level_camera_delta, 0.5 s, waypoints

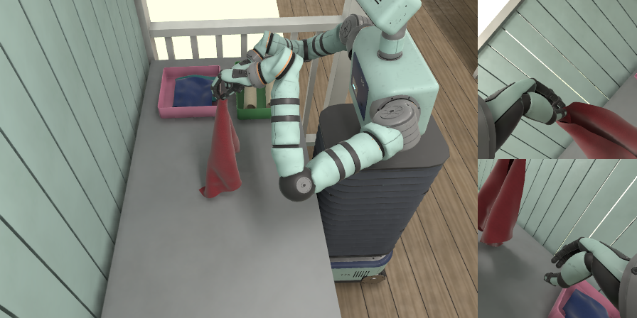R -30 876 1069, -24 89 -39, -88 -37 -29, 21, tips 13 22 105, 18 56 105, 3 56 105. L -62 668 793, -44 90 5, 89 44 -11, 0, tips 13 -34 103, 17 -45 105, 4 -44 104. Base. Camera 1067, -1 76 65, 100 2 0

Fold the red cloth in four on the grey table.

R501502491473512488500t500500500i500501501m500500500 L506455512499536499500t501490496i500507497m500503499 B500500500
